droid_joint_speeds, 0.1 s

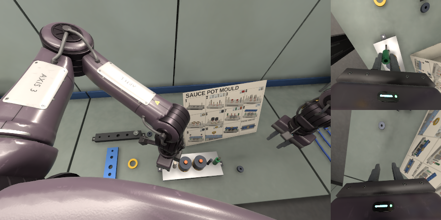R joints 106 68 -122 99 -71 3 -16, 451 -387 1032, 0 0 -100, 70 72 0, 34. L joints 97 16 -115 125 -67 -8 98, 287 38 1009, 0 0 -100, 99 -14 0, 21. Torso joints 881. Base. Camera 127 13 1582, 57 13 -81, 21 -98 0

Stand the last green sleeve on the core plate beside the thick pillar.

[0.00, 0.00, 0.00, 0.00, 0.00, 0.00, 0.00, 0.69, -0.04, -0.02, -0.04, -0.07, 0.03, -0.03, -0.05, 0.91, 0.000, 0.000, 0.000, 0.00]
